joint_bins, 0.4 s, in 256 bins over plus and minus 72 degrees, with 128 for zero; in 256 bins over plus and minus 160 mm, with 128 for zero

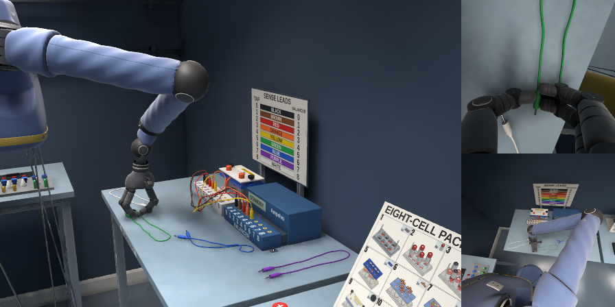R joints 79 32 -120 122 -62 -20 -14, 462 -121 5, -11 2 -99, -98 -17 11, 4, tips 0 -16 159, 15 10 161, -15 13 161. Torso joints 931. Base. Camera 89 -1854 690, 39 89 -25, 91 -41 -2

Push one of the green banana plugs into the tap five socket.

130 128 129 130 126 130 130 0 128 130 127 128 128 127 128 126 127 128 128 128 128
